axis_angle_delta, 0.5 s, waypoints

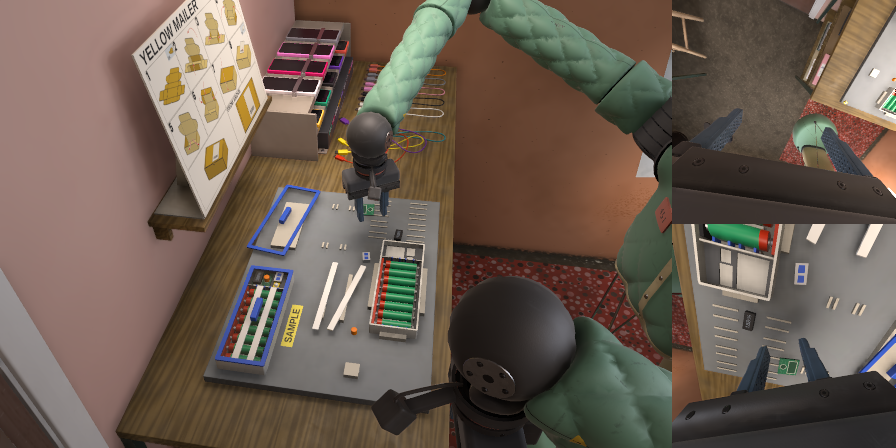R 713 -137 72, -5 -7 -100, 95 31 -7, 41. L 630 536 325, 0 0 -100, 0 -100 0, 110. Camera 741 786 865, 4 -74 -67, -100 -4 -2

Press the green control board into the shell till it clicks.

right position: 1.4 -4.9 -1.9; rotation: 0.13 0.07 -0.99 22.5
left position: 0.0 0.1 0.0; rotation: -0.83 0.48 -0.28 0.1
